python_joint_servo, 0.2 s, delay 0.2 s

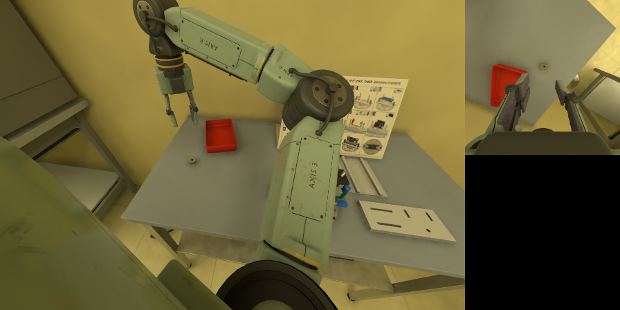R joints -6 116 -73 87 -64 107 45, 504 407 1056, 0 0 -100, -83 55 0, 48. Torso joints 597. Base. Head 33 45. Camera 224 45 1329, 59 39 -71, 55 -84 0
arm.servo_j([-0.109, 2.020, -1.267, 1.517, -1.111, 1.869, 0.780])
arm.gripper.move(0.048)
torso.move(0.597)
base.move(0.000, 0.000, 0.000)
head.move(0.578, 0.785)

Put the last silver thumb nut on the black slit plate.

arm.servo_j([-0.108, 1.892, -1.355, 1.650, -1.224, 1.750, 0.772])
torso.move(0.598)
head.move(0.575, 0.786)
